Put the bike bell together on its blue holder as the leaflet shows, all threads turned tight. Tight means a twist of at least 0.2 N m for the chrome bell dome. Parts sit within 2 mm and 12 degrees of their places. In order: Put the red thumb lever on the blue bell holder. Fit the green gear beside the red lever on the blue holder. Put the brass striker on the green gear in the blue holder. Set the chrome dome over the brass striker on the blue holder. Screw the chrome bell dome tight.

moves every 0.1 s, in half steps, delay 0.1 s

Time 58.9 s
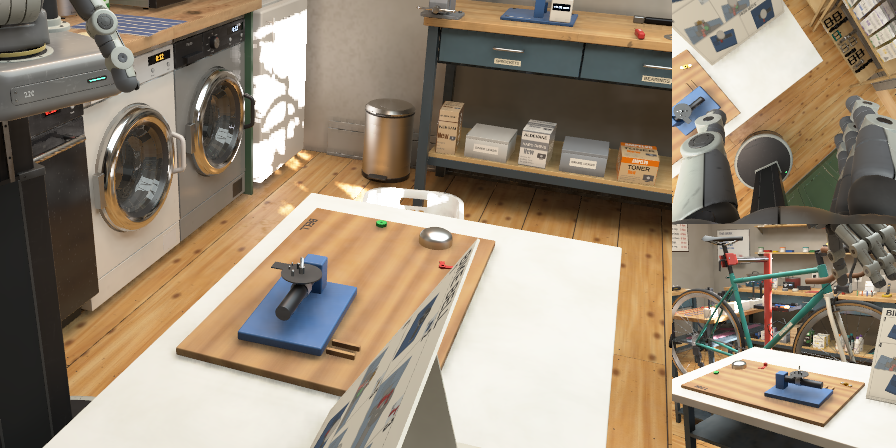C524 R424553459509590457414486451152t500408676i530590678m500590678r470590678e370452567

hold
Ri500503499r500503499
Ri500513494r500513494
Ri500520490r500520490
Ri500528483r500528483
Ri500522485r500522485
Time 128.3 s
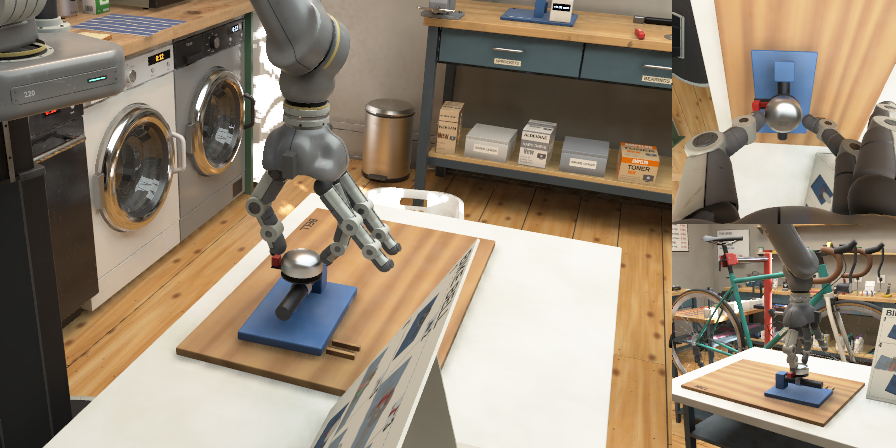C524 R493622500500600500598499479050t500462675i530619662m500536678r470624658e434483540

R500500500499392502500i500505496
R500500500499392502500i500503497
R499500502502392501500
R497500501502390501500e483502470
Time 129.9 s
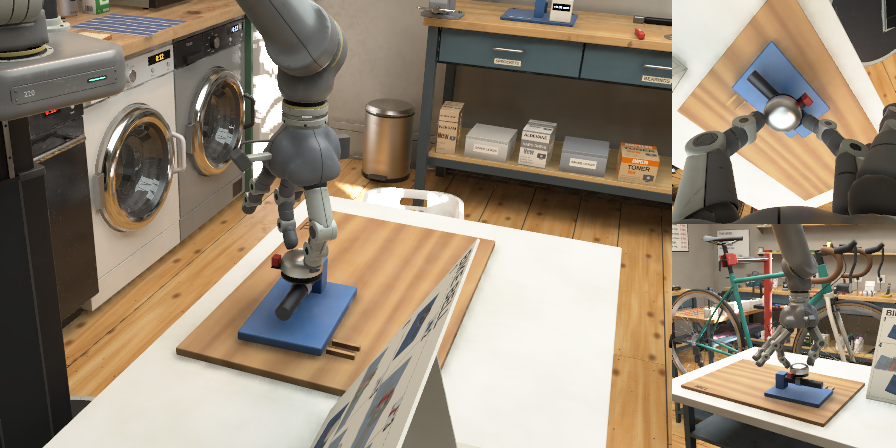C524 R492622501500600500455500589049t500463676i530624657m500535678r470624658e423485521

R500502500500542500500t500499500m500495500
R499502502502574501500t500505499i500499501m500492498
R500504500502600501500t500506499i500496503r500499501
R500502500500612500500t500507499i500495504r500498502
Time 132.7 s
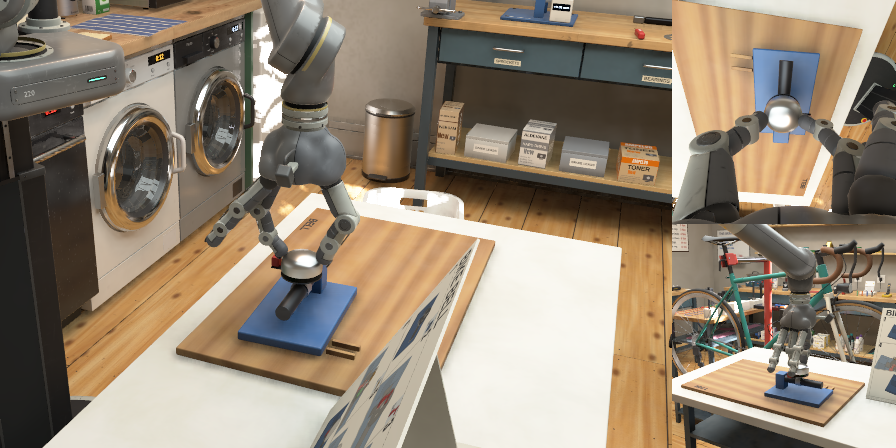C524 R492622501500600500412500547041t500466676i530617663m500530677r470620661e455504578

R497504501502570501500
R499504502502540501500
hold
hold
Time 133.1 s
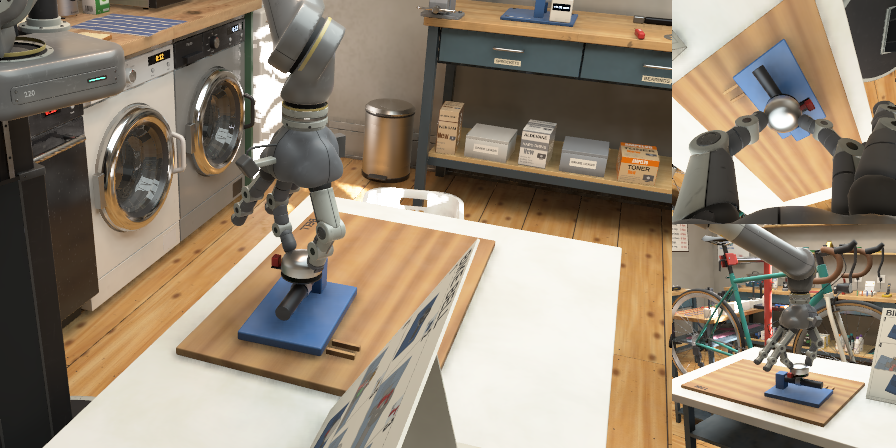C524 R492622501500600500441500580040t500466676i530617663m500530677r470620661e457508582

R497500501t500504499m500496499
R498498499500494500500t500501500m500499500
R498498499500466500500t500499500m500502500
R498500499500434500500t500497500m500504500
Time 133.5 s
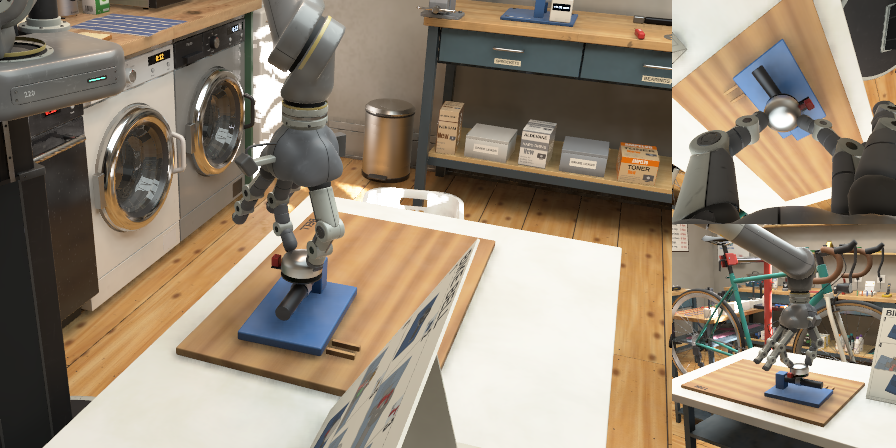C524 R492622501500600500439500579038t500467676i530617663m500528677r470620661e457508581

R498500499500410500500t500495500m500505500
R498500499500396500500m500504500
R500500500500392500500t500497500
R501498498500392500500i500502498m500502500r500501499
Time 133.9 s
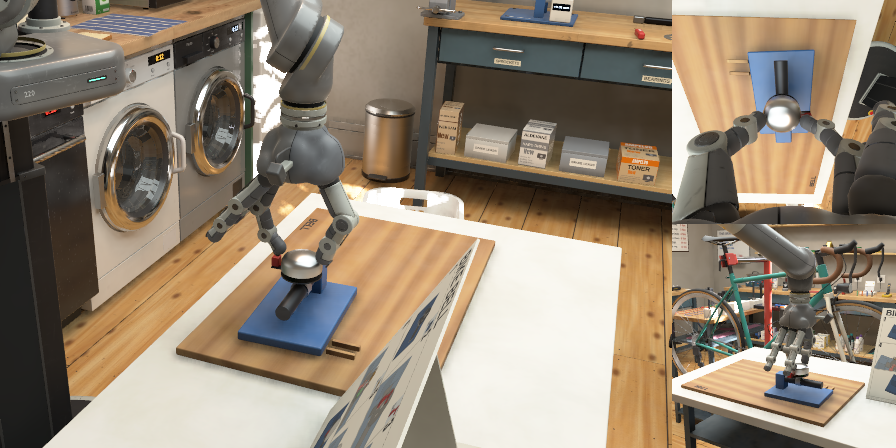C524 R492622501500600500403500526046t500463676i530617663m500533677r470620661e453500575

R501498498500392500500i500505496m500502501r500503497
R501500498500390500500i500506495
R501500498500390500500i500505496r500505496
R501500498500392500500i500503497m500501500
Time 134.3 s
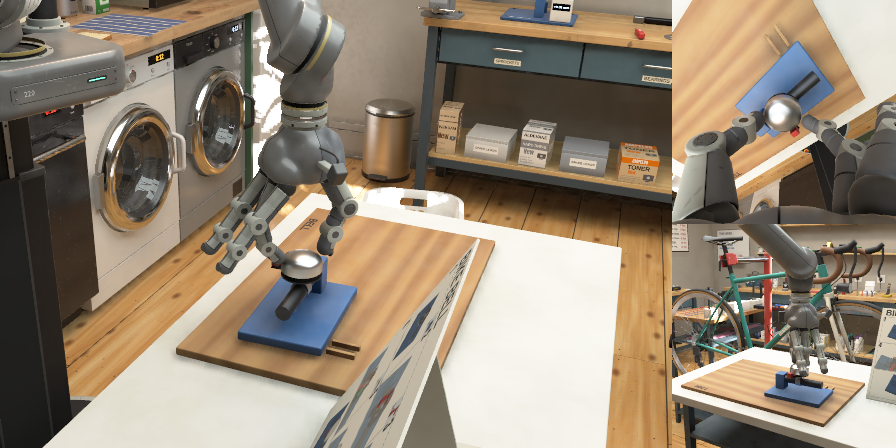C524 R492622500500600500423500436050t500462676i530622659m500535678r470620661e447491562

R500500500500392500500i500502498
R500500500500392500500
R500498500500392500500
R500498500500392500500
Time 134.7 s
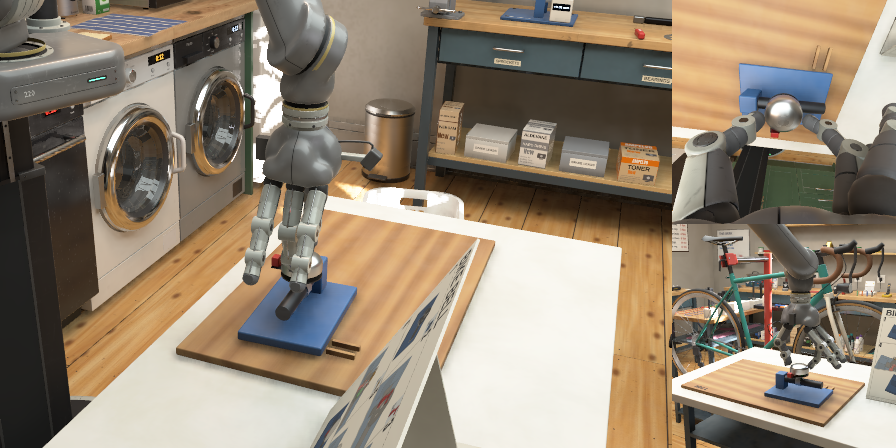C524 R493622500500600500498500400051t500462676i530624657m500536678r470624657e442486553

R500500500500392500500e483490466
R500500500500392500500
R501500503502392501500
R500500500502392501500
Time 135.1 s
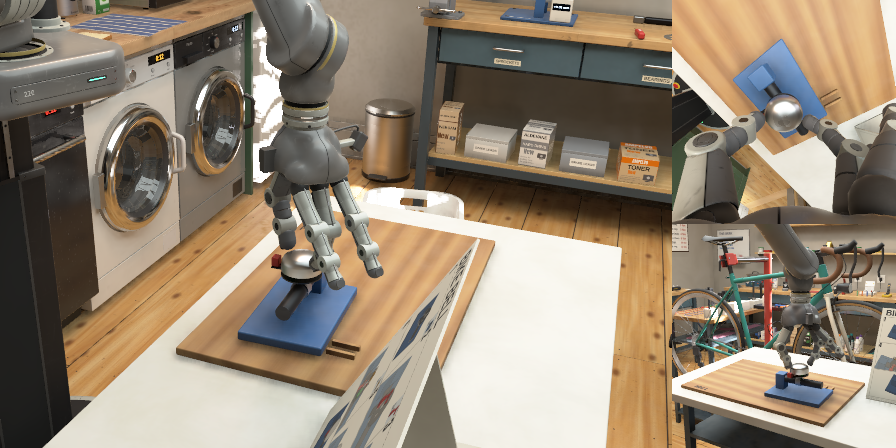C524 R493622500500600500566499425051t500462676i530624657m500536678r470625657e438484547

R500500500500392500500
R499500502500392500500
R499500502500390500500
R500500500500392500500
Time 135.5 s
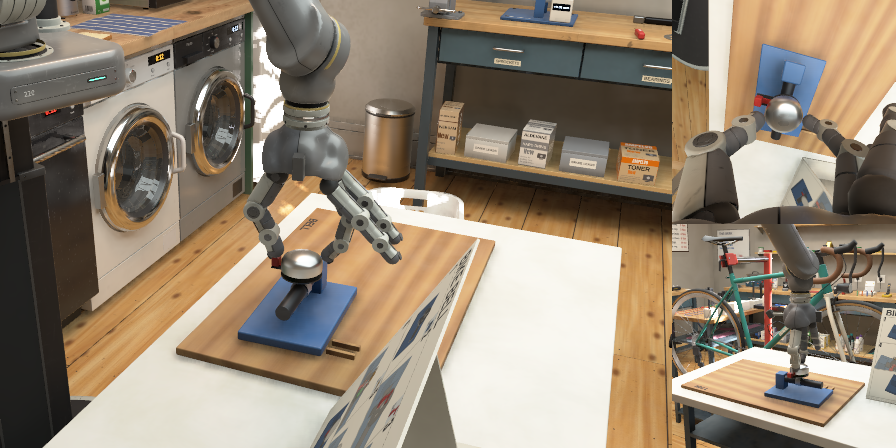C524 R493622501500600500599500511051t500462676i530624657m500536678r470625657e432483536

R500500500500392500500
R499500502500392500500
R497500501500392500500
R497500501500392500500e484504473
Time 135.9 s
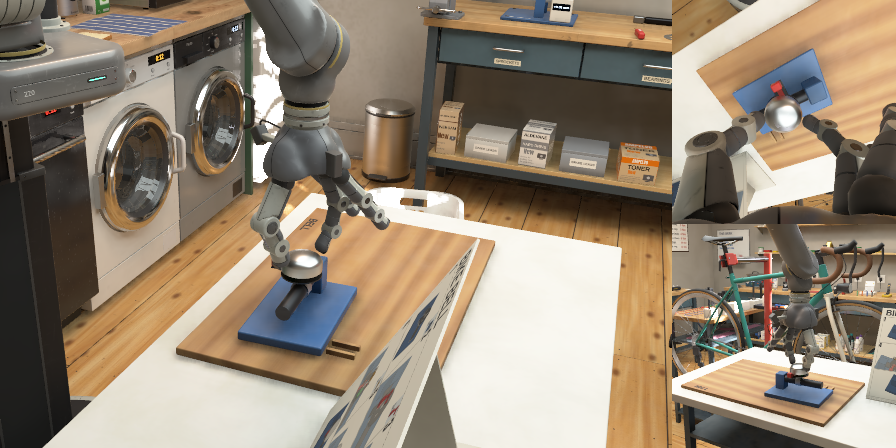C524 R493622501500600500557500582051t500462676i530624657m500536678r470625657e428483528

R498500499500392500500
R500500500500394500500
R500500500500410500500
R498500499500432500500
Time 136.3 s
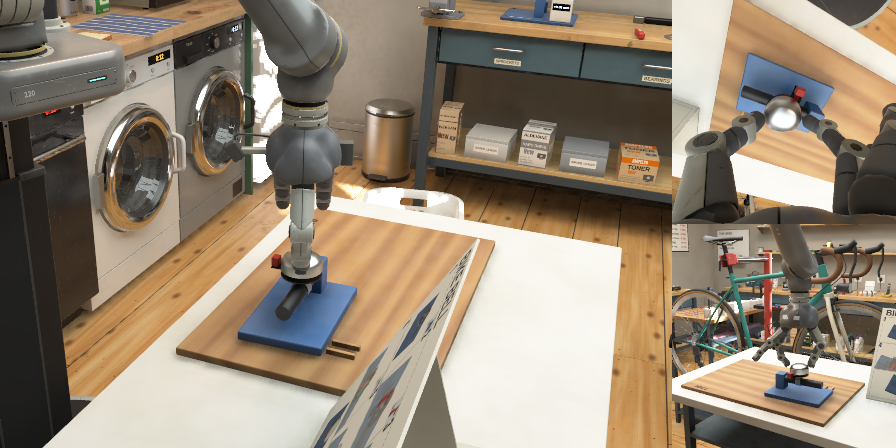C524 R492622501500600500487500599051t500462676i530624657m500536678r470625657e425484524

R500500500500462500500
R500500500
hold
hold
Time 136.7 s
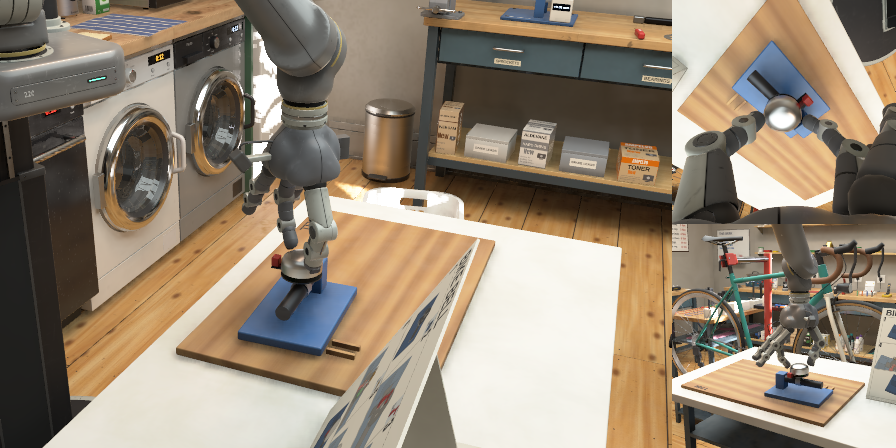C524 R492622501500600500455500589051t500462676i530624657m500536678r470625657e423485521

R500504500t500504500m500496500
R500506500500504500500t500505500m500495500
R500504500500520500500
R500502500500542500500t500499500m500495500
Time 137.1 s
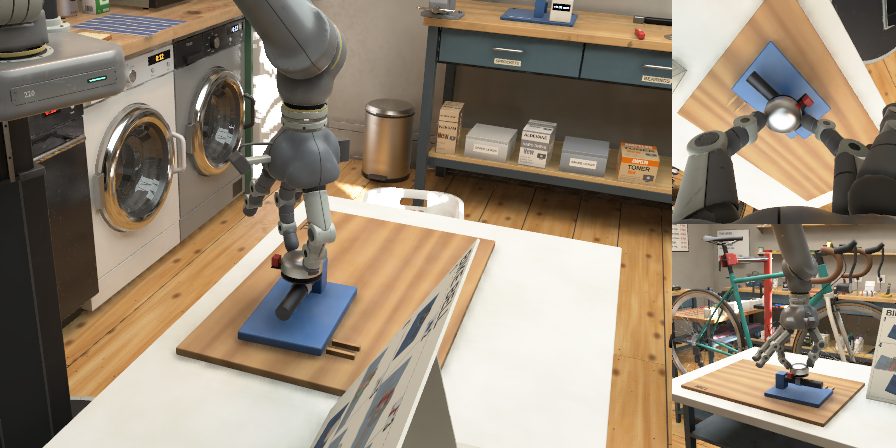C524 R492622501500600500462500592045t500464676i530624657m500533678r470625657e423485521

R501502503500572500500t500504499m500494499r500499500
R499502502502600501500t500505499i500497503m500493498r500497502
R500500500502610501500t500507499i500495504r500495504
R501500498500612500500i500494505
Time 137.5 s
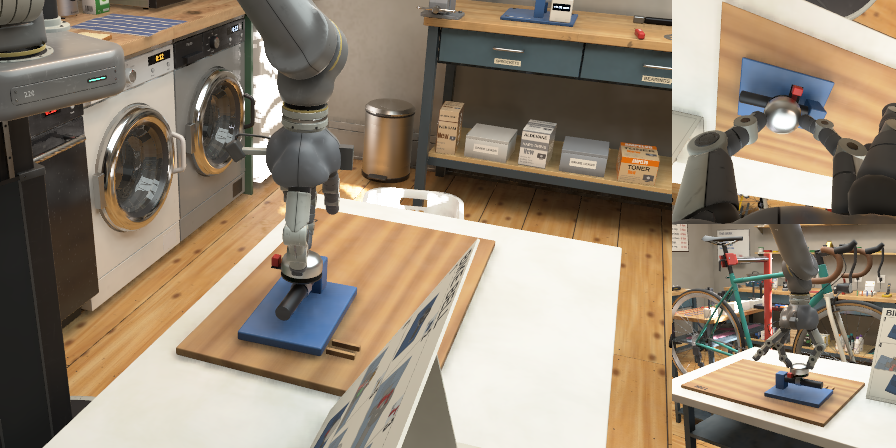C524 R493623501500600500530500596043t500465676i530622659m500531678r470622659e427484527

R500502500500612500500r500497503
R500502500500610500500t500505499i500497502r500497503e526498540
R500502500500612500500m500493499
R500502500500612500500
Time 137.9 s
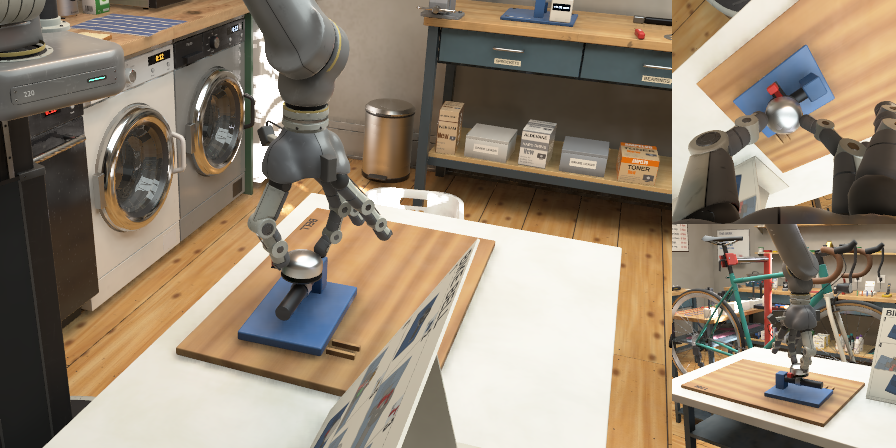C524 R493623501500600500587500549042t500466676i530617663m500532678r470619662e431483533

R501500498500612500500
R501502498500612500500
R499502497500610500500
R498502499500610500500
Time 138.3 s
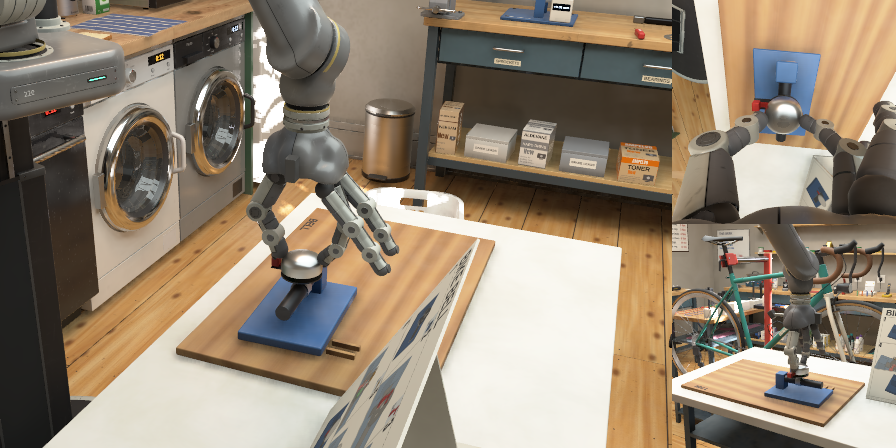C524 R493622500500600500589500454042t500466676i530617663m500531678r470617663e437484543

R498502499500612500500
R496502498500612500500
R496502498500612500500
R496502498500612500500
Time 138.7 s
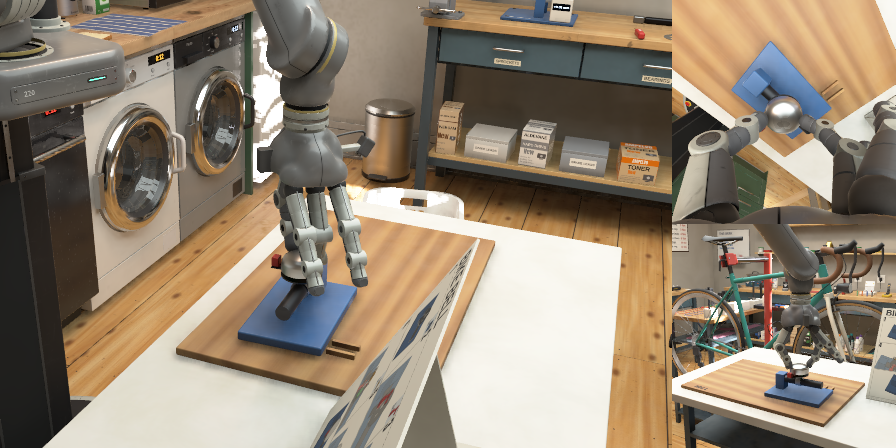C524 R493622500501600500522500402042t500466676i530617663m500531678r470617663e441486551

R496502500500610500500e527522547
R497502501499610502500
R497502501499612502500
R497504501500612500500
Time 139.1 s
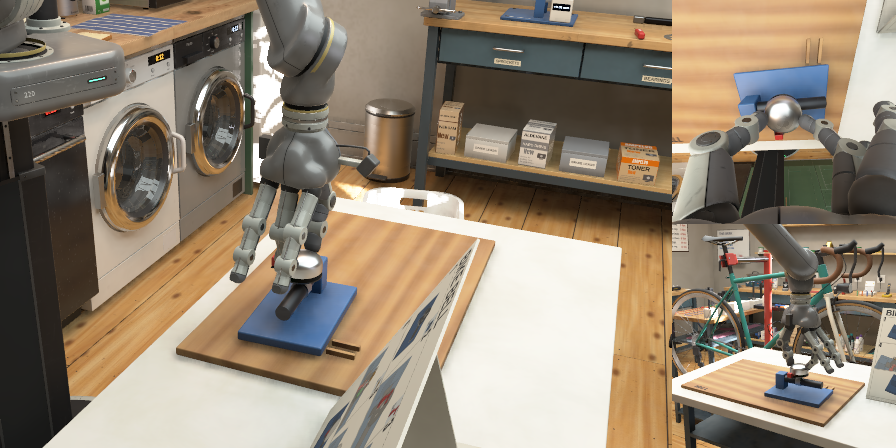C524 R493622500500600500449500414041t500466676i530617663m500530678r470617663e445490560

R497504503500612500500
R497502503500612500500
R497504501500610500500
R499504502500610500500t500506499m500494499
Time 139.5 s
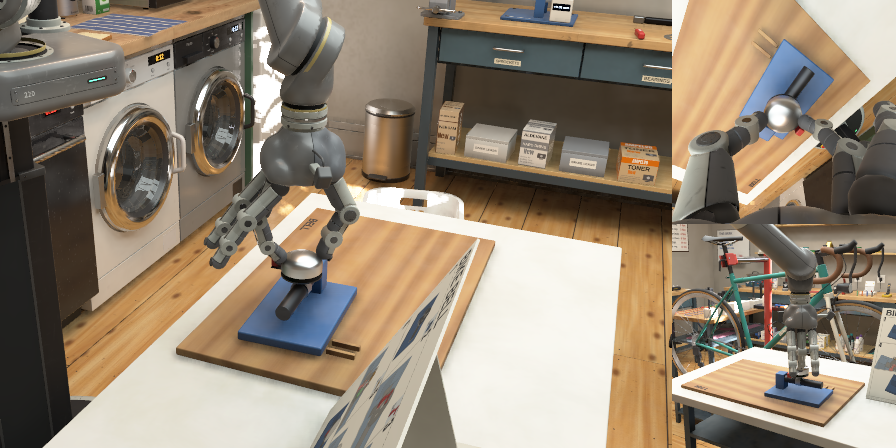C524 R492622500500600500400500495040t500466676i530617663m500530678r470617663e452497572

R499504502502612501500
R499504502502608501500
R499506502500592500500t500504499m500495499
R499508502499570502500
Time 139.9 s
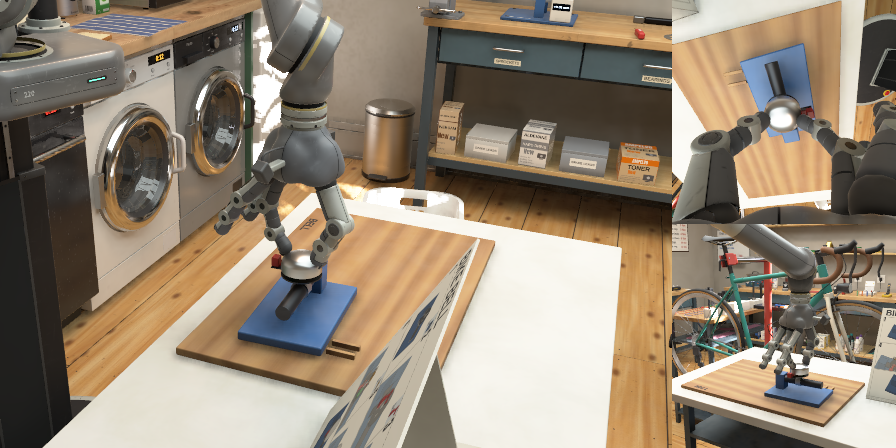C524 R492622500501600500427501569035t500469675i530617663m500528677r470617663e456506580

R501508503502538501500t500503500i500500501m500494499
R502508501502512501500
Ri500499501
Ri500501499
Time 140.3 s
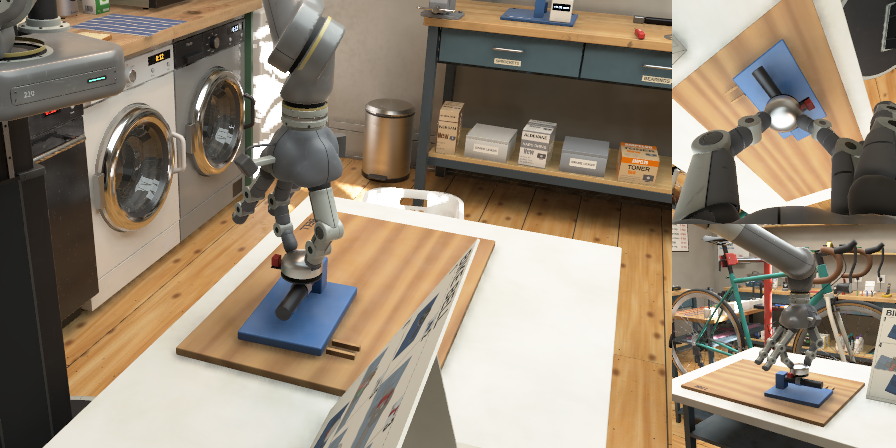C524 R492622501500600500441500580034t500470675i530618663m500528677r470617663e457508581

R499506502m500495499
R499504502t500501500i500502499m500498500
R497500501500494500500t500499500i500500501m500501500
R497500501500468500500t500498500m500503500
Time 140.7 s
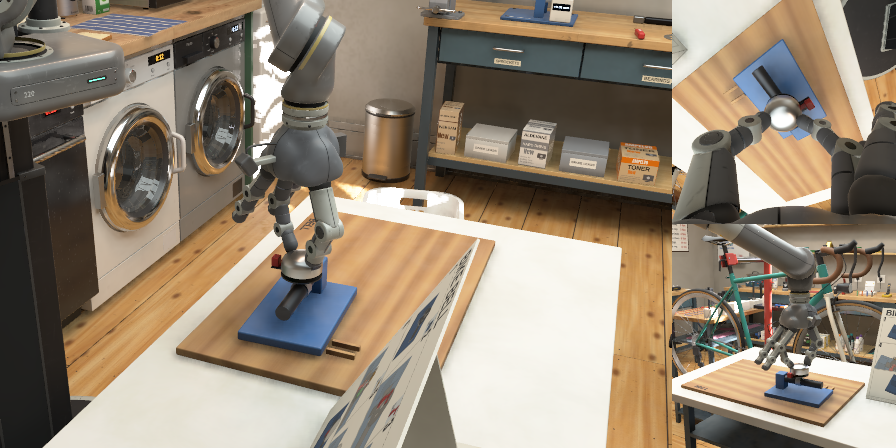C524 R492622501500600500440500580034t500470675i530619662m500528678r470617663e457508582

R498502499500438500500t500496500m500504500
R498502499502414501500t500495500m500505500
R498502499501400503500t500486500i500504497m500512500r500503497
R500500500500398500500t500485500i500506496r500505495
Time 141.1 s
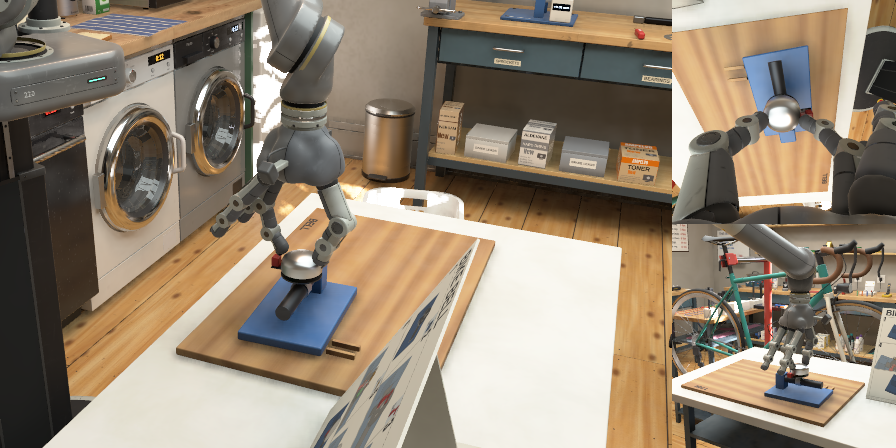C524 R492622500500600500404500530046t500464675i530618662m500534678r470618663e454501575

R500498500500398500500t500486500i500506495r500506495
R499498497500396500500t500495500m500504500r500505496
R501500498500396500500t500500501
R501500498500398500500i500503498r500501499e482476463
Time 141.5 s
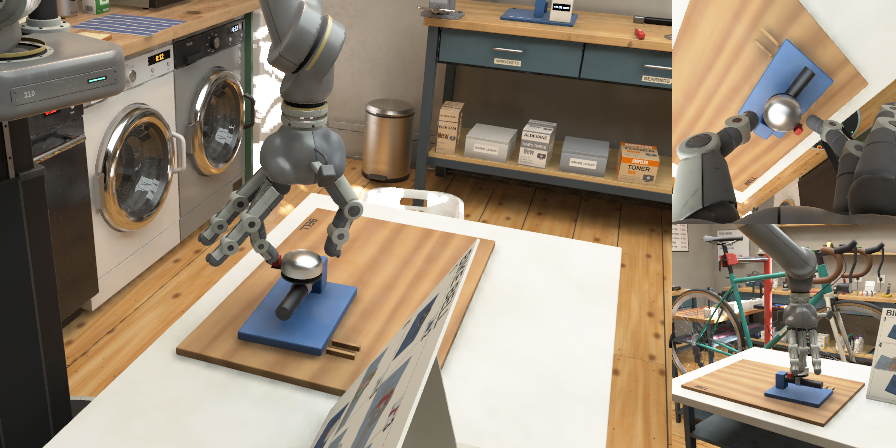C524 R492622500500600500408500460065t500453675i530622659m500542678r470624658e450495568

R500500500500398500500t500502500
R500500500500398500500i500502498
R501498498502398501500
R501498498502396501500
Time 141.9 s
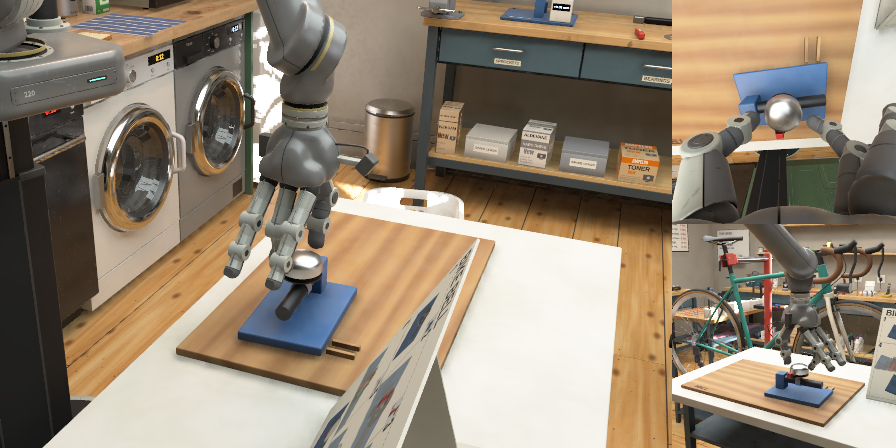C524 R492622500500600499465499406064t500455676i530625657m500542678r470624657e445489560

R500500500500400500500
R502500501500416500500
R499500502500436500500
R500504500500464500500
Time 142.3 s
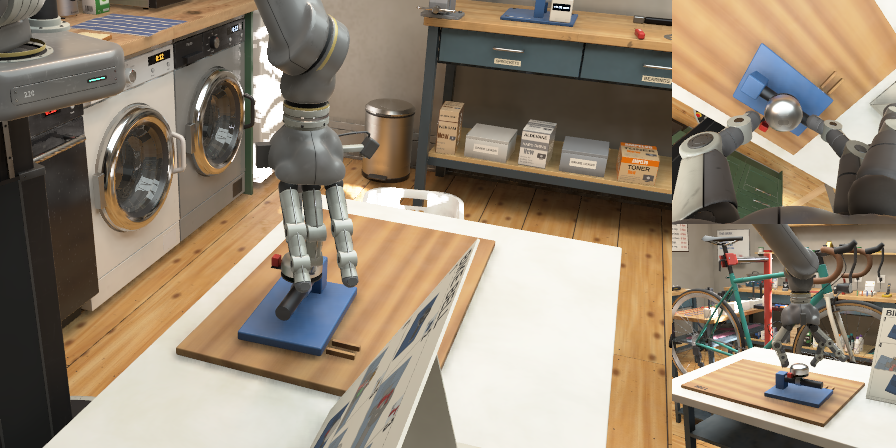C524 R493622500500600499539499408063t500455676i530625657m500542678r470625657e440485550

R500508500
R500514500
R500516500
R500512500
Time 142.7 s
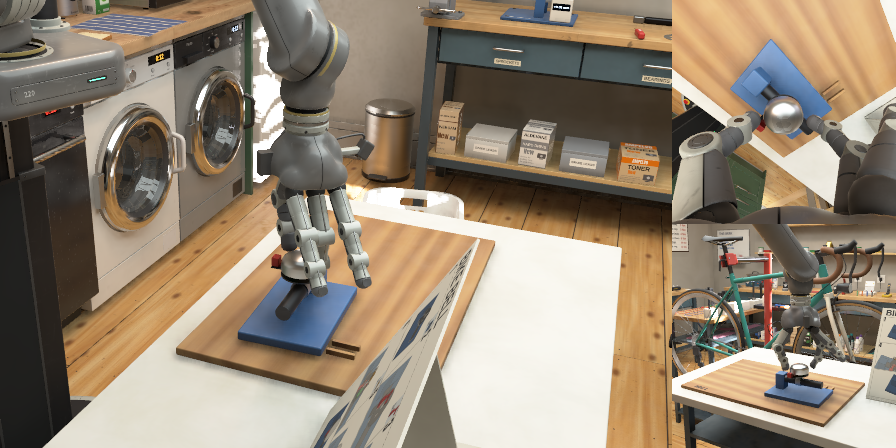C524 R493624500500600500544500410063t500455676i530625657m500542678r470625657e440486549

R500506500
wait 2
Rt500504500m500496500
Rt500512500m500488500
Rt500504500i500499501m500494500r500499501
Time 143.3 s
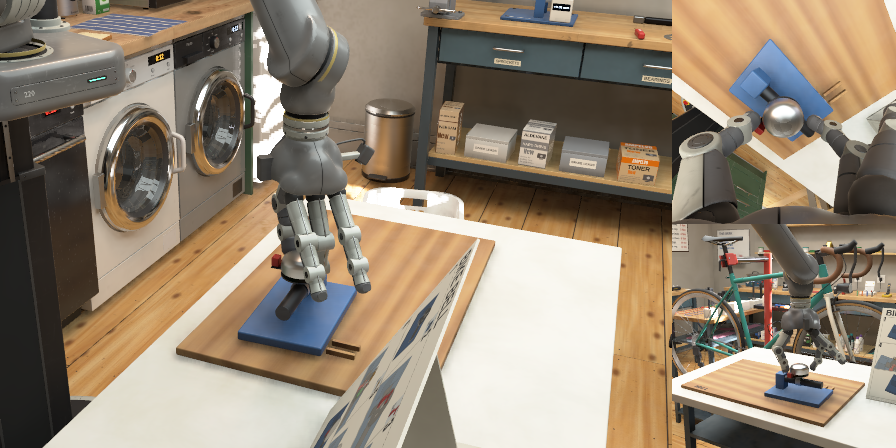C524 R493625500500600500543500410062t500456676i530625657m500542678r470625657e441487549

Rt500502500i500499500m500499500r500501500
Rt500504499i500498501m500493499r500499501
Rt500511498i500493506m500483496r500495505
Rt500518496m500474493r500491507
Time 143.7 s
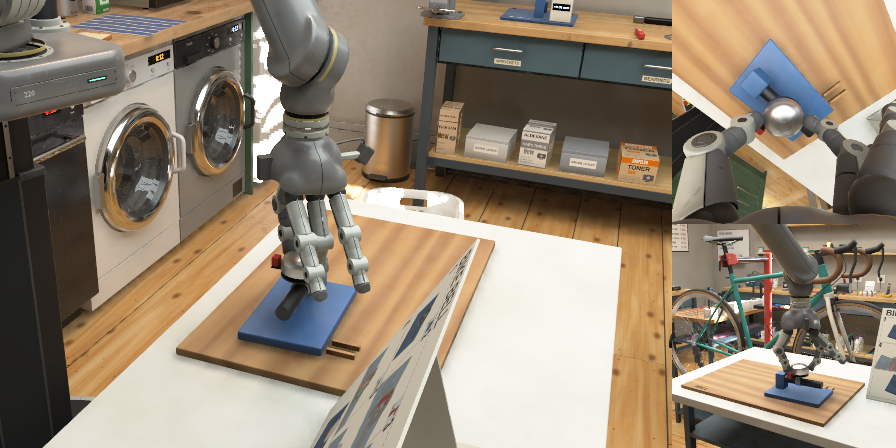C524 R493625500500600500543500410053t500460676i530623658m500537678r470625657e441487549

Ri500492506r500490508
Rt500518496i500492506m500475493r500492506
R502500501500508500500i500492506r500492506
R504502502500516500500i500492505r500492505
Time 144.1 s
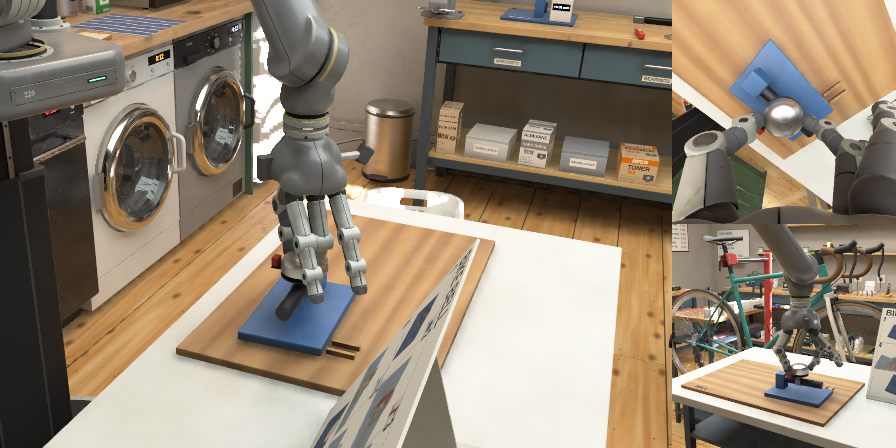C524 R493625500500600500543500410050t500462676i530615665m500535678r470614666e441487549

R504502502500522500500i500492505r500492505
R504500502500526500500i500492505r500494504
R502500501501526498500i500492505r500494503
R502502501501526498500i500492504
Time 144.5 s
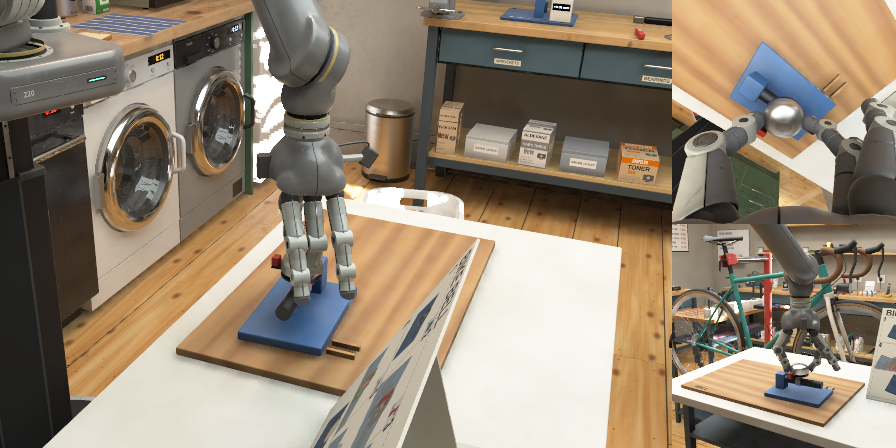C524 R493625500499600500529500404050t500462676i530605671m500535678r470605672e442488550

R502502501500528500500
R504500502500528500500i500496502r500496502
R504502502500528500500i500497501r500495502
R502502501498528499500e510508518
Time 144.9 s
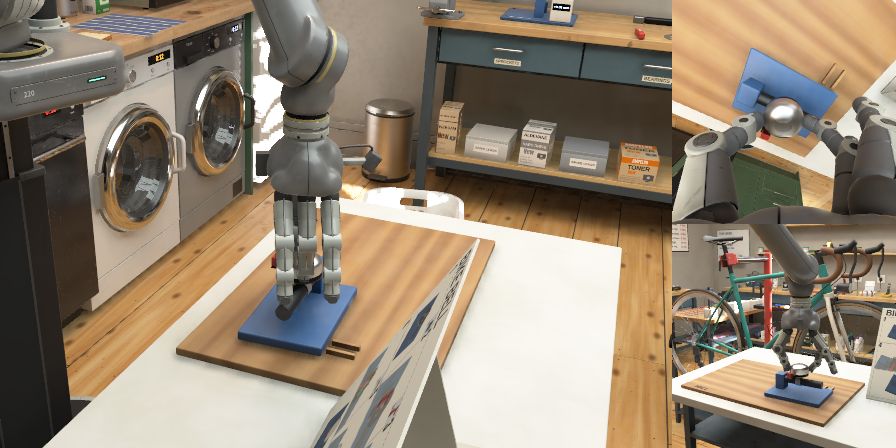C524 R493625500500600500508500400050t500462676i530597675m500535678r470599674e443489552

R502500501498522499500
R500500500500496500500
hold
Rm500473492r500499500
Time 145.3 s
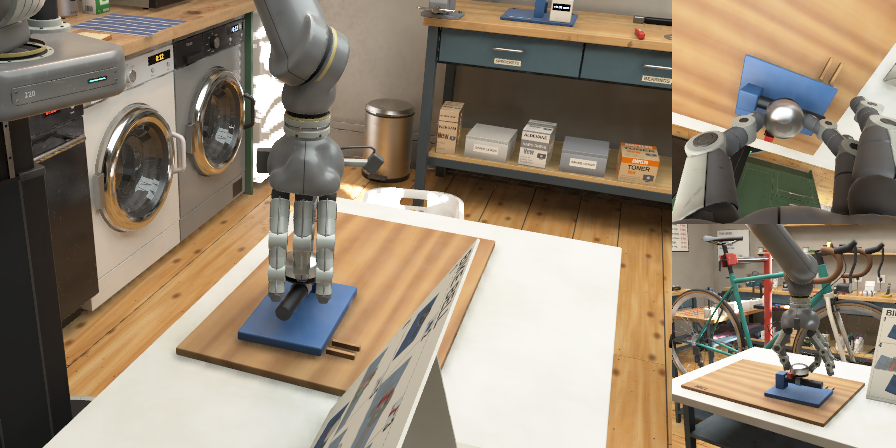C524 R493625500500600500503500400050t500462676i530595676m500536678r470595676e444489554

hold
hold
R498502499500514500500t500516496m500474492
R498504499500526500500m500476493
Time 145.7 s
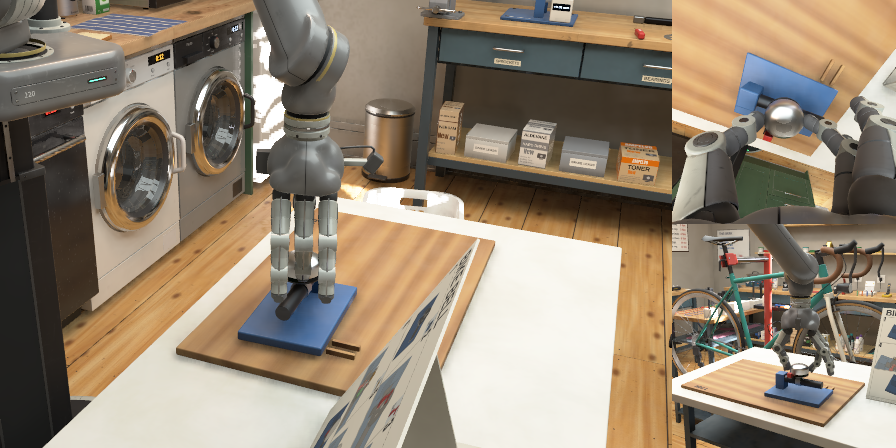C524 R493625500500600500504500400050t500462676i530595676m500536678r470594676e444489553

R498504499499532502500t500515496m500477493
R496504498499536502500t500514497m500477494
R493504501500538500500m500478494
R490504502500538500500
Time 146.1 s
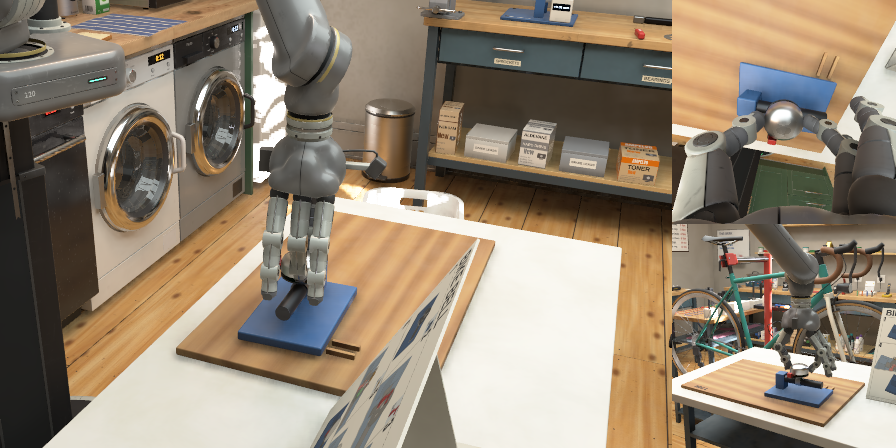C524 R494625500500600500480500402050t500462675i530595676m500536678r470594676e445490556

R495502502499532502500t500513497m500479494
R497502501499520502500
R498504499500512500500
hold
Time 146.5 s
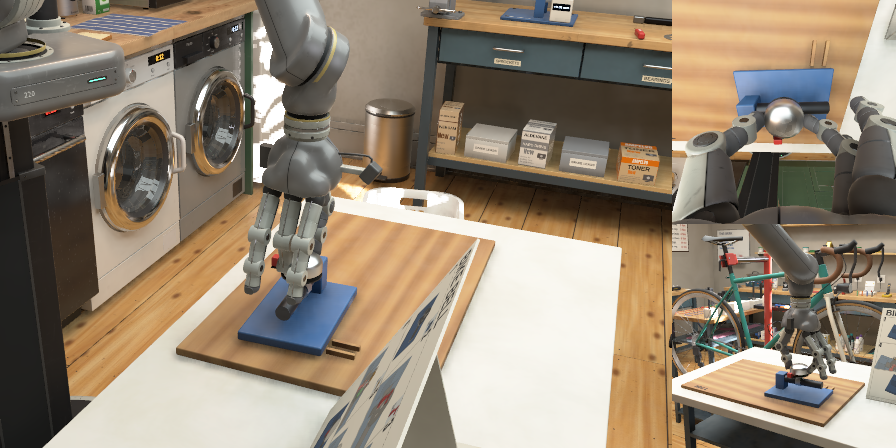C524 R493625500500600500463500407050t500462675i530595676m500536678r470594676e446491558

hold
hold
R500500500500500500500
hold
hold
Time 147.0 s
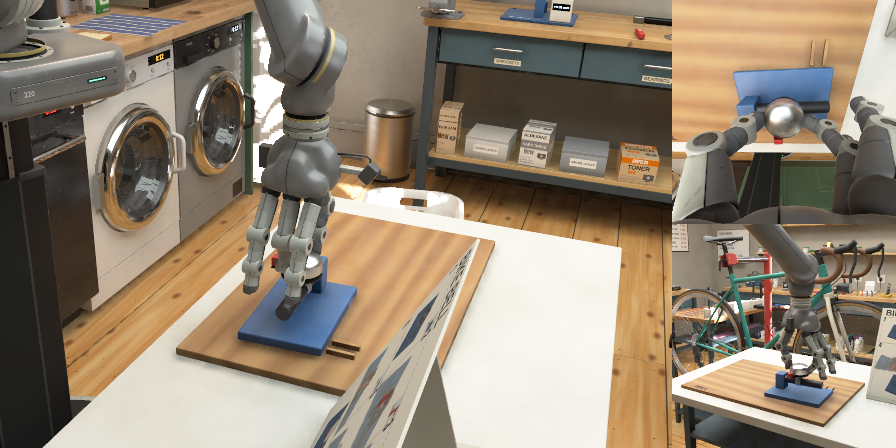C524 R493625500500600501463501407050t500462675i530595676m500535678r470594676e446491557

hold
Rt500507498m500487497
Rt500501500m500498500
Rt500499500m500501500
Rt500498500m500502500
Rt500496500m500503500
Rt500493500i500505497m500506500r500506498
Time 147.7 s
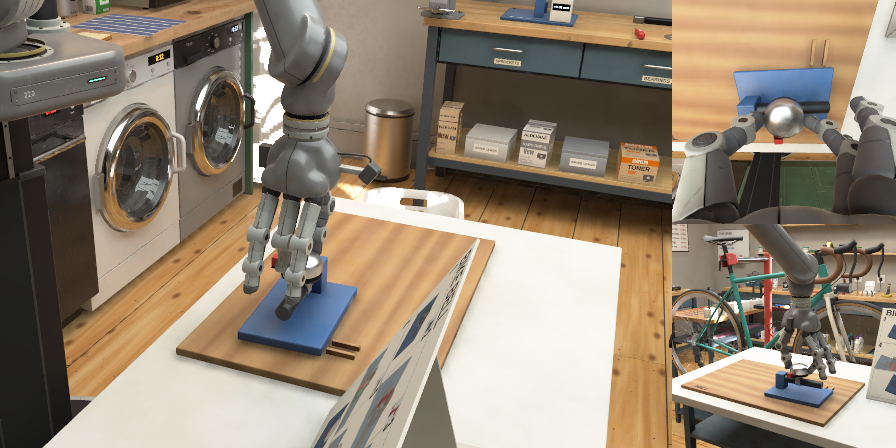C524 R493625500500600501463501407054t500461676i530595676m500538678r470594676e446491558

Rt500485500i500516492m500514500r500515492
Ri500517491m500513500r500517491
Ri500520487r500516490
Ri500515489r500514490
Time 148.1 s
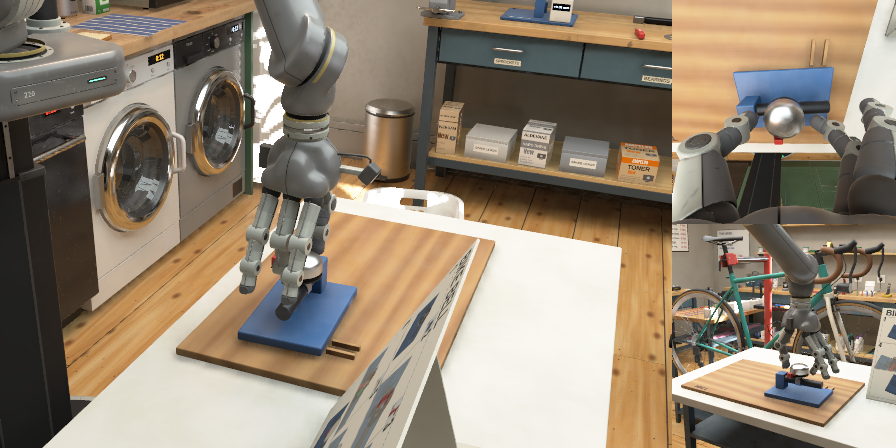C524 R493625500500600501462501407076t500449676i530608670m500549678r470607670e446491558

Ri500511491r500512491
Ri500506495r500509493
Ri500503497
hold
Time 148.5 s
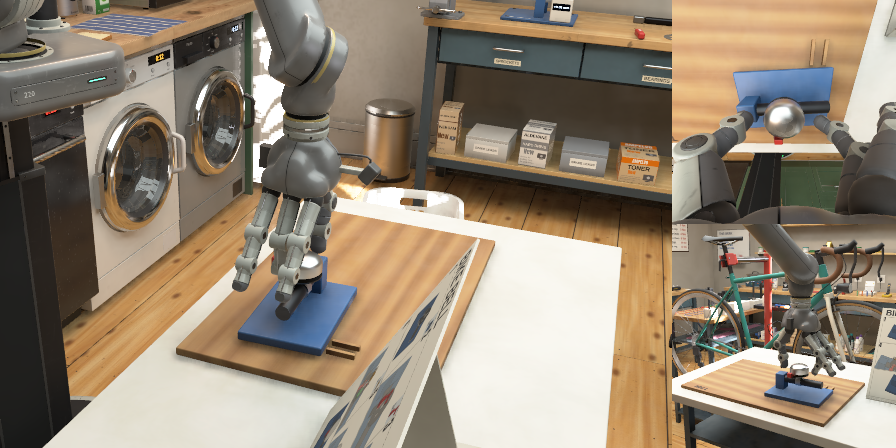C524 R493625500500600501462501407083t500445675i530623659m500552678r470623659e446491558

Rr500501499
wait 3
R500498500
R500488500500502500500
R500476500499504502500
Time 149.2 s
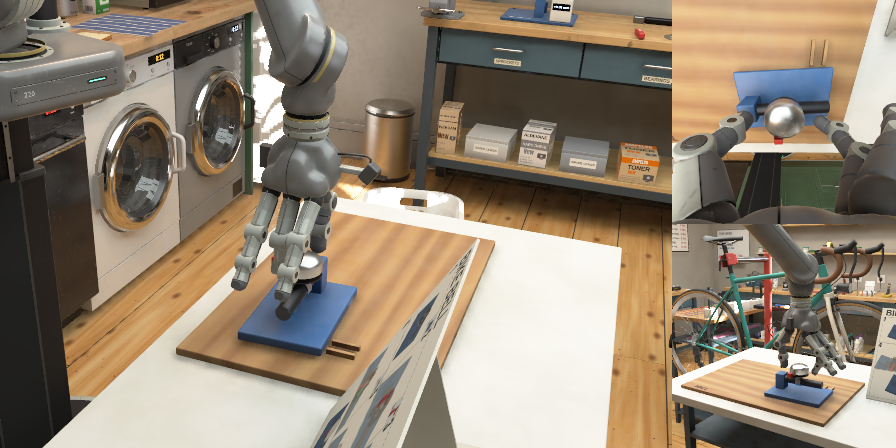C524 R493625500500600501462501408084t500445675i530624657m500552678r470625657e446491558

R498456499
R499438502498500499500
R491414505497500492500
R480400511492500488500
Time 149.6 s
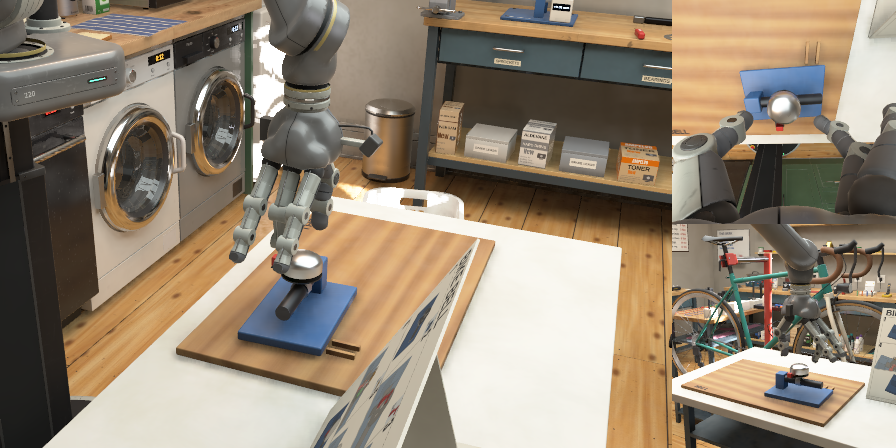C524 R493614500501600499461500408084t500445675i530624657m500552678r470625657e443486560

R470404517488500479500e416422545
R464418521486498474500
R461432524484500473500
R457446522483500470500
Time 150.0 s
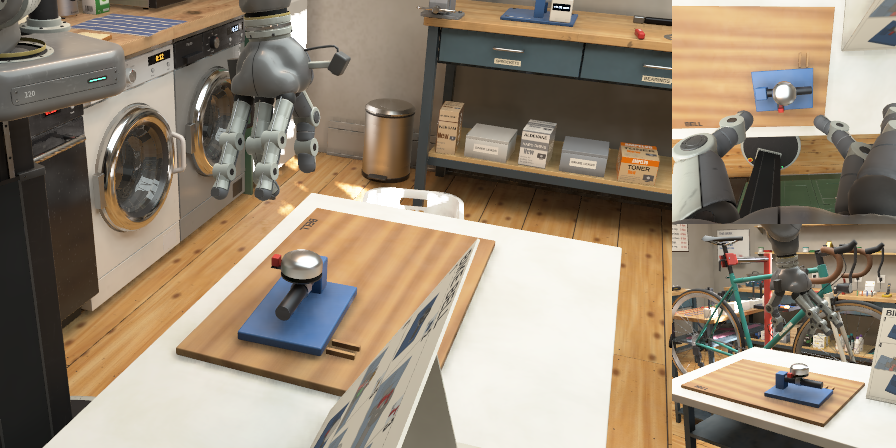C524 R485592505521597488460497408084t500445675i530624657m500552678r470625657e416464570

R459462523483500470500
R467480520487500476500
R479492512491500485500
R494498504496500494500
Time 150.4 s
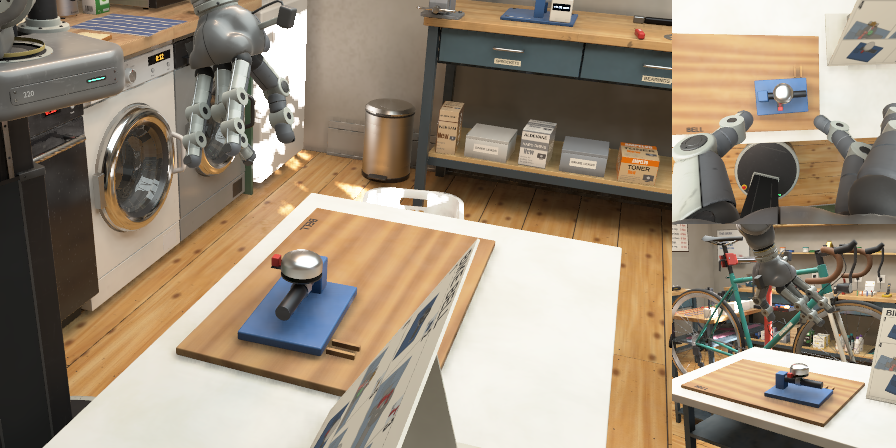C524 R478586509539590478460495409084t500445675i530624657m500552678r470625657e396456569

R499500502
hold
hold
hold
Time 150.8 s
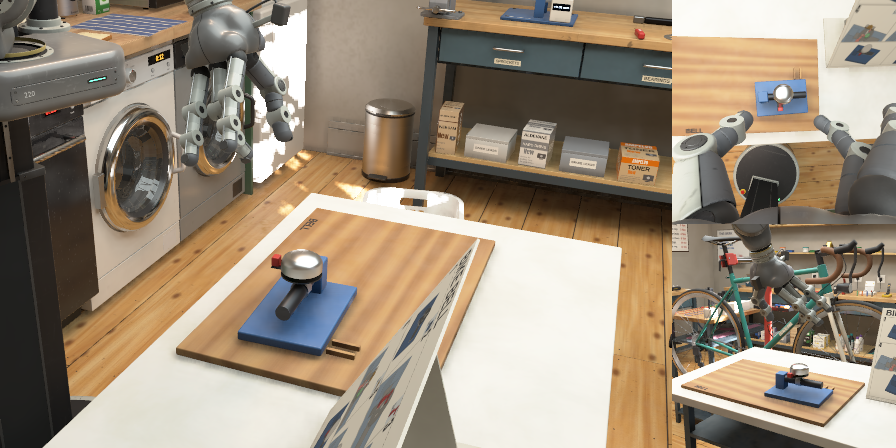C524 R478586509539589478460495409084t500445675i530624657m500552678r470625657e395456569

hold
hold
hold
hold
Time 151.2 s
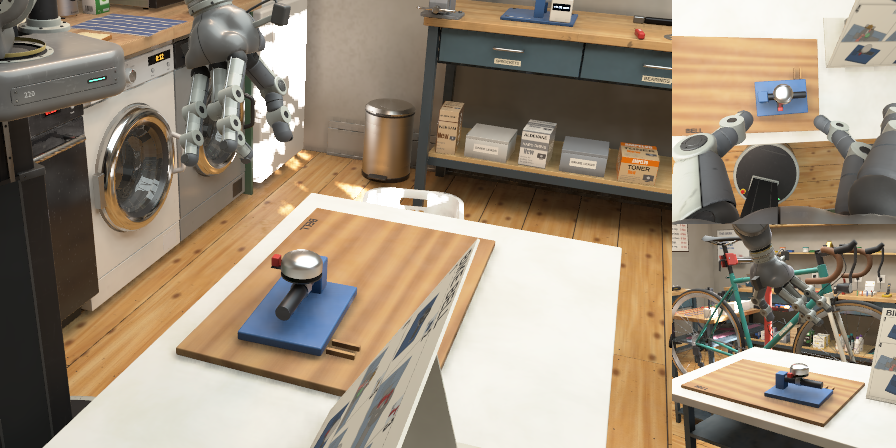C524 R478586509539589478460495409084t500445675i530624657m500552678r470625657e395456569

hold
hold
hold
hold
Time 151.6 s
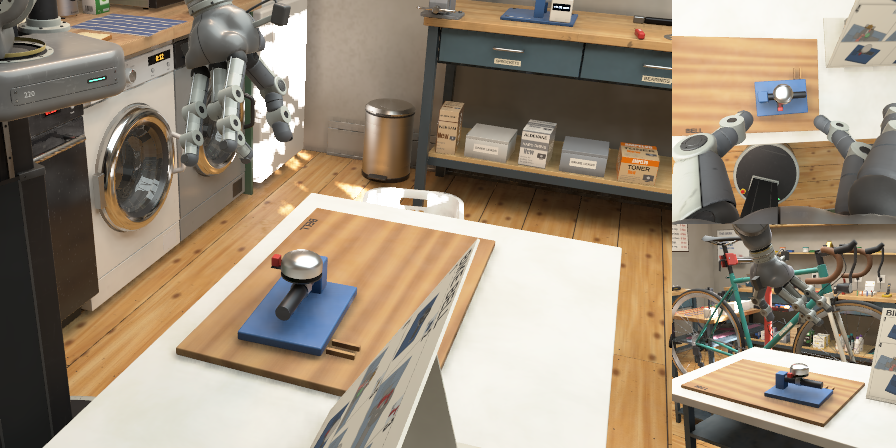C524 R478586509539589478460495409084t500445675i530624657m500552678r470625657e395456569

done
